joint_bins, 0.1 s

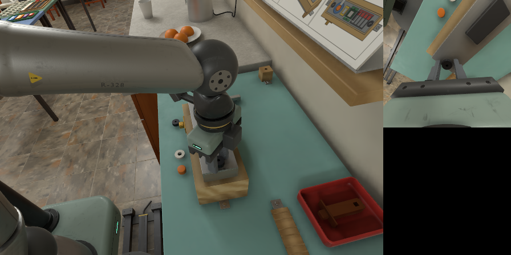R joints -36 8 -24 103 3 70 -125, 465 101 132, 0 0 -100, 70 71 0, 32. Torso joints 409. Camera 423 -174 524, 0 70 -71, 98 -13 -13

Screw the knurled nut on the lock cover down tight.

132 127 133 129 127 127 84 75 128
